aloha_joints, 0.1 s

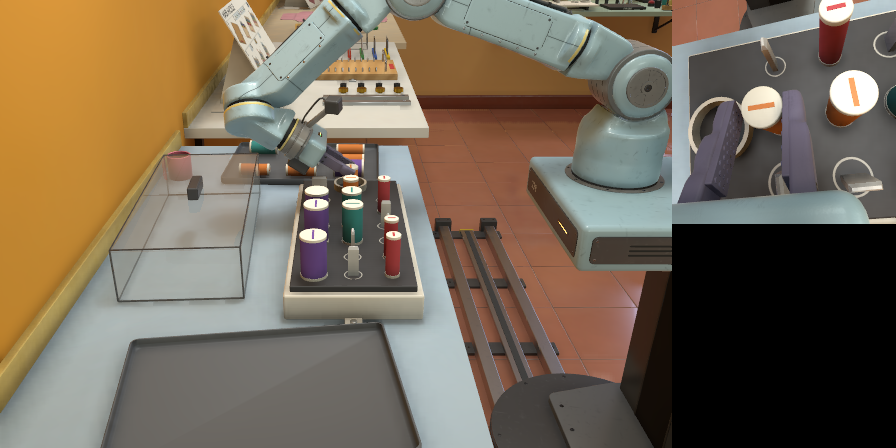R joints -2 63 6 70 -47 131 -41, 540 52 111, -84 0 -55, 0 100 1, 29. Torso joints 523. Base. Camera 546 1113 514, 1 -90 -43, -100 -1 0
[-0.029, 1.097, 0.100, 1.217, -0.817, 2.291, -0.721, 0.41, 0.523, 0.000, 0.000, 0.000]

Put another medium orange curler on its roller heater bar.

[-0.029, 1.088, 0.100, 1.221, -0.822, 2.300, -0.727, 0.55, 0.523, 0.000, 0.000, 0.000]
